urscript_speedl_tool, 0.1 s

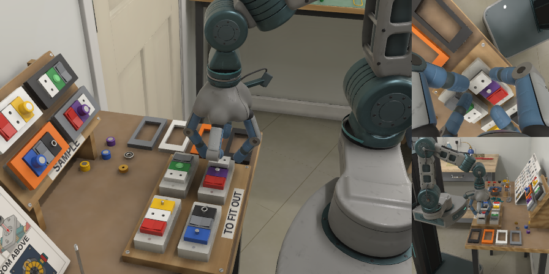R 32 523 681, 0 100 0, -22 0 -97, 48, tips 0 -33 129, 33 0 158, 0 34 127, -33 0 158. Base. Camera 1453, 0 58 81, 100 0 0

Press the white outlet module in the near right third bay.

speedl(in_tool([0.079, -0.002, 0.005, 0.00, 0.00, 0.00]), a=5)
rq_move(179)
set_thumb([0.000, 0.000, 0.000])
set_index([0.000, 0.000, 0.000])
set_middle([0.000, 0.000, 0.000])
set_ring([0.000, 0.000, 0.000])
set_base([0.000, 0.000, 0.00])
